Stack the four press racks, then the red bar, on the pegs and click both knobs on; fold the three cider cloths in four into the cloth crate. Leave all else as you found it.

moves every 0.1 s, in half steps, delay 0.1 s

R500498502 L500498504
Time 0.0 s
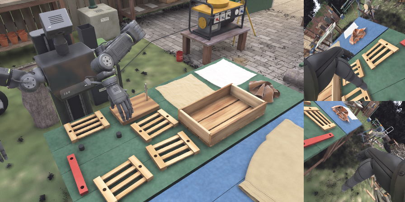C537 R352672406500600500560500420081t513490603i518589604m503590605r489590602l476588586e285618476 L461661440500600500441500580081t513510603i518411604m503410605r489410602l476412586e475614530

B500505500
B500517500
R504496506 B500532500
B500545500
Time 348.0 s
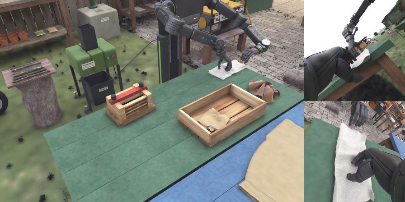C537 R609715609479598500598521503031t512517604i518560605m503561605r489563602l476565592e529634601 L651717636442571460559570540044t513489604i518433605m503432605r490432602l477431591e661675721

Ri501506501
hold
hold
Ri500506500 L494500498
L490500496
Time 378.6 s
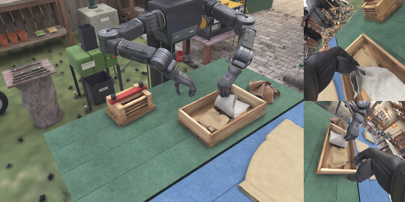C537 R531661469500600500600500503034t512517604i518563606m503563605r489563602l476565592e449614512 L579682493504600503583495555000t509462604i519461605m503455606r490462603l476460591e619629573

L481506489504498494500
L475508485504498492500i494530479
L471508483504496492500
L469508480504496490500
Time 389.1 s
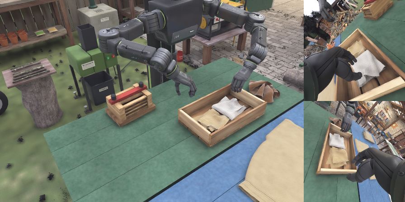C537 R531661469500600500600500503034t512517604i518563606m503563605r489563602l476565592e449614512 L602687514495600496578506562033t513483604i517437605m504438605r490438602l477436592e643635599

L502478504
hold
hold
hold
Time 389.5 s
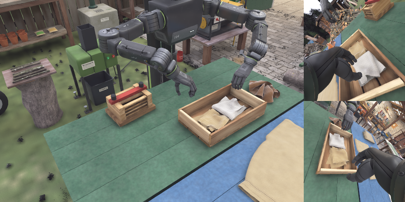C537 R531661469500600500600500503034t512517604i518563606m503563605r489563602l476565592e449614512 L602685514496600497578505563033t513483604i517437605m504438605r490438602l477436592e643633599

L500500502m500501500r500501500
L500508500500500498500t500497500i500501500l500502500
L502518494502502496500t501485497i500507499m500504499r500505500l500505500
L504530490504502494500t500496500i500504500m500504500l500504500
L505536486506504492500t500497500i500504500m500505500r500506500l500505500
L505540486506504490500t500501502i500503501m500504501r500504500l500505500
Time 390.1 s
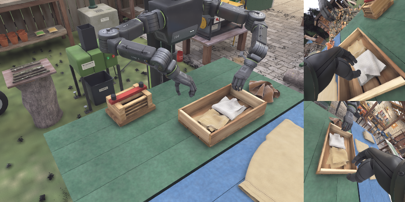C537 R531661469500600500600500503034t512517604i518563606m503563605r489563602l476565592e449614512 L603688512498600499578502562021t513475603i517442605m504442605r490442602l477440592e641635596

L505540488506504490500t500499501m500505500r500506500l500505500
L502538494506502492500t500498500i500504500m500505500l500505500
L502536498504502492500t500495500i500506500m500506500r500506500l500506500
L500534500504502492500i500506500m500505500
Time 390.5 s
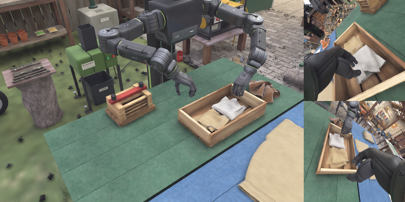C537 R531661469500600500600500503034t512517604i518563606m503563605r489563602l476565592e449614512 L604695510503600503580496560016t513475604i517445605m504447605r490448602l477446592e638637592

L500530502t500496500i500505500m500505500r500504500l500505500
L500526502504500494500t500496500i500505500
L500522502t501487495i500507497m500504498r500506500l500505500
L500516502502500496500t500499500i500503500m500502500r500503500l501503500
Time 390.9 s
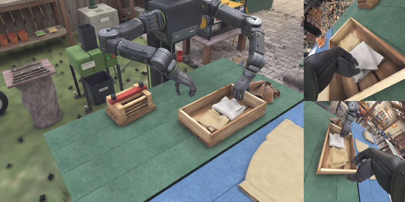C537 R531661469500600500600500503034t512517604i518563606m503563605r489563602l476565592e449614512 L604701510507600505580491560005t513470604i517452606m504453605r490452603l476451592e635639590

L500512504t500497500i500505500m500505500r500505499l501504500
L500506504500500498500t499501502i500502501
Lt500498501i500504500
Lt500495499i500503499r500501500
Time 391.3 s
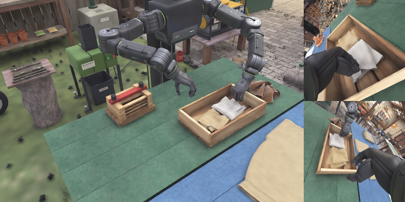C537 R531661469500600500600500503034t512517604i518563606m503563605r489563602l476565592e449614512 L604703510508599506580490559000t513466604i517456606m504457605r490458602l477456592e635639590

Lt503475487i499516493m500507496
Lt507459470i497526485m501513492
Lt506465476i498522488m501511494
Lt505476485i499517491m501507496
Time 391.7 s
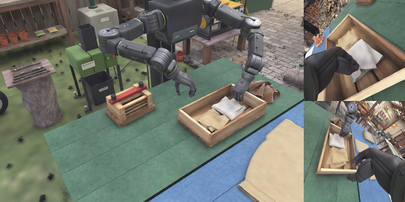C537 R531661469500600500600500503034t512517604i518563606m503563605r489563602l476565592e449614512 L604703510508599506580490559000t511458602i517459605m503459604r490458602l477456592e635639590

Lt503487492i499510496m501505498
L500500504t502495497i500505499m501503499
L500504504t501504500i500500501m501500500
L500508504t499504501i499498501
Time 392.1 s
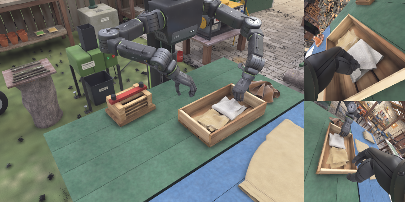C537 R531661469500600500600500503034t512517604i518563606m503563605r489563602l476565592e449614512 L604703510508599506580490559000t512459601i520461605m503459605r490458602l477456592e635639590

L498512506
L498512506
L498512506t500501500i499502499m500501500r500501500l500501500
L498512506t503480489i498515493m501507497r500504500l500504500
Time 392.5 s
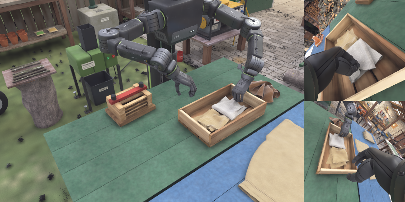C537 R531661469500600500600500503034t512517604i518563606m503563605r489563602l476565592e449614512 L603705511508599506580490559000t512461602i520458606m503459605r490458602l477456592e635641590

L498512508t507464473i496525486m501513493e498500498
L496512508t510458462i497530480m502516490
L496510508
L496510510t511460462
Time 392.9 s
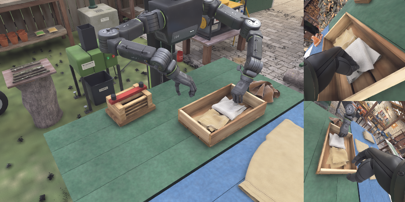C537 R531661469500600500600500503034t512517604i518563606m503563605r489563602l476565592e449614512 L603708511508599506580490559000t511457601i517462604m503459605r489462602l477460592e635641590

L496510510t511464465i497525481
L496510510t511467468i497524482
L496510510t510469469i497523483
L496510510t510469470
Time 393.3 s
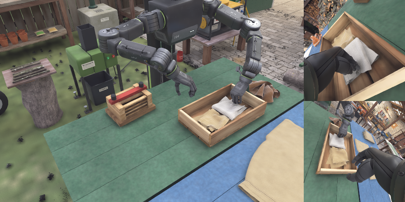C537 R531661469500600500600500503034t512517604i518563606m503563605r489563602l476565592e449614512 L602709512508599506580490559000t511450597i517466602m503460605r490462602l477460592e635642591

L496510510i497522484
L496508510
L496506508t510471471
L496504508
